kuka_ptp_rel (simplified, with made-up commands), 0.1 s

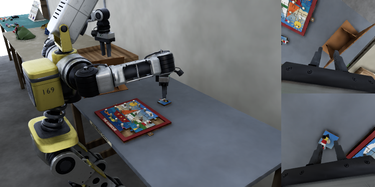R joints 94 12 -107 70 -80 76 -82, 517 -44 854, 0 1 -100, -67 -75 0, 34. L joints 127 60 -100 124 117 -98 81, 324 225 1050, 0 0 -100, -29 96 0, 34. Torso joints 358. Base. Camera -243 -1065 1486, 46 77 -44, 85 -53 -4

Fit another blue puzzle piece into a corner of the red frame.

R: PTP_REL {A1 -0.86, A2 -0.21, A3 -0.30, A4 -0.36, A5 -0.52, A6 -0.70, A7 -0.02}
